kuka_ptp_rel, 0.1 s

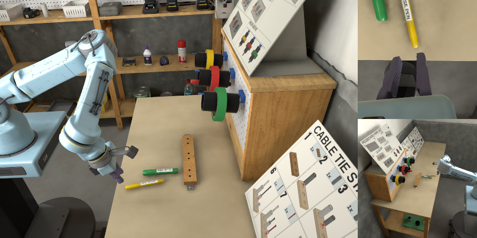R joints -17 68 -76 118 -58 -89 -87, 502 -222 59, 34 6 -94, 19 -98 0, 26. Torso joints 496. Camera 705 -761 643, -2 82 -57, 100 -1 -5

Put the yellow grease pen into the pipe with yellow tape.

PTP_REL {A1 0.06, A2 0.04, A3 0.06, A4 -0.13, A5 -0.03, A6 0.02, A7 0.07}
